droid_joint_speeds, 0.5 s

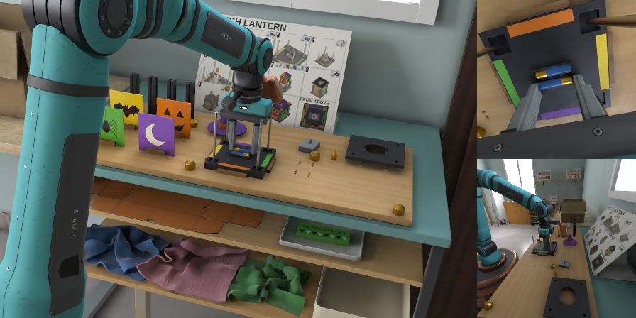R joints 9 10 103 0 66 -12, 726 -100 53, 0 0 -100, -5 100 0, 44. Camera -422 -457 607, 86 27 -44, 33 -94 7

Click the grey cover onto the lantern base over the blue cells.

[0.00, -0.02, -0.06, 0.00, 0.08, 0.00, 0.53]
